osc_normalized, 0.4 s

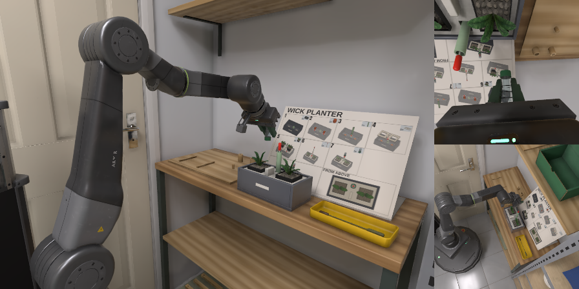R 415 539 185, 33 65 -69, -89 46 1, 19. Base. Camera 428 -360 357, -21 95 -24, 98 22 1

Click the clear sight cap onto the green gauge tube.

[0.228, -0.393, 0.165, -0.007, -0.001, -0.157, 1.00, 0.000, 0.000, 0.000]
